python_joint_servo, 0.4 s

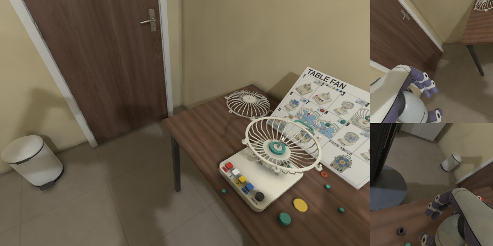R joints 76 121 -106 130 119 -59 -95, 199 -385 115, 2 0 -100, 9 100 0, 31, tips 15 24 124, 24 70 126, 7 70 125, -10 40 66, -21 39 60. L joints 90 118 -46 127 110 -87 15, 280 450 426, 0 -1 -100, -100 0 0, 26, tips 15 -26 124, 24 -67 126, 6 -67 125, -10 -40 66, -22 -39 59. Torso joints 681. Base. Head 10 44. Camera 130 15 637, 71 13 -69, 17 -98 0
right.servo_j([1.328, 2.105, -1.848, 2.266, 2.076, -1.033, -1.650])
right.gripper.move(0.031)
right.move_thumb(0.015, 0.024, 0.124)
right.move_index(0.024, 0.070, 0.126)
right.move_middle(0.007, 0.070, 0.125)
right.move_ring(-0.010, 0.040, 0.066)
right.move_little(-0.021, 0.039, 0.060)
left.servo_j([1.565, 2.067, -0.802, 2.218, 1.917, -1.527, 0.260])
left.gripper.move(0.026)
left.move_thumb(0.015, -0.026, 0.124)
left.move_index(0.024, -0.067, 0.126)
left.move_middle(0.006, -0.067, 0.125)
left.move_ring(-0.010, -0.040, 0.066)
left.move_little(-0.022, -0.039, 0.059)
torso.move(0.681)
base.move(0.000, 0.000, 0.000)
head.move(0.175, 0.764)

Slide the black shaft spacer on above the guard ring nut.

right.servo_j([1.293, 1.934, -1.997, 2.151, 2.017, -1.029, -1.918])
right.move_thumb(0.015, 0.023, 0.124)
right.move_index(0.024, 0.069, 0.126)
right.move_ring(-0.010, 0.040, 0.067)
left.servo_j([1.567, 2.072, -0.805, 2.218, 1.919, -1.526, 0.255])
left.gripper.move(0.027)
left.move_middle(0.006, -0.068, 0.125)
left.move_little(-0.021, -0.039, 0.059)
